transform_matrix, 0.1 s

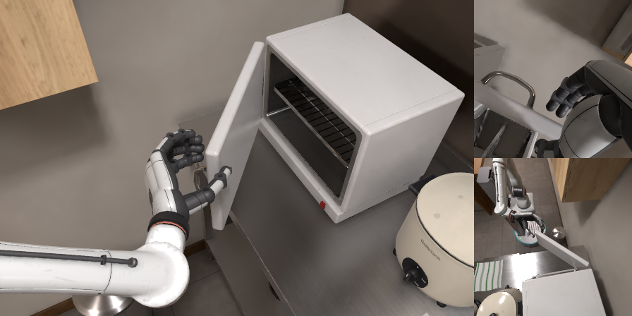R 203 -541 1196, 39 -90 -19, 92 40 -2, 52, tips 22 30 177, 30 103 178, 6 103 178, -18 104 173, -39 107 155. Camera -303 -351 1802, 60 -30 -74, -46 -89 -1
matrix: -0.092 0.917 0.388 0.203 0.171 0.398 -0.901 -0.541 -0.981 -0.017 -0.194 1.196; gripper: 0.052; thumb: 0.022 0.030 0.177; index: 0.030 0.103 0.178; middle: 0.006 0.103 0.178; ring: -0.018 0.104 0.173; little: -0.039 0.107 0.155

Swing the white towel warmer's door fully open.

matrix: -0.097 0.904 0.416 0.222 0.169 0.427 -0.889 -0.534 -0.981 -0.016 -0.194 1.197; gripper: 0.053; thumb: 0.022 0.029 0.177
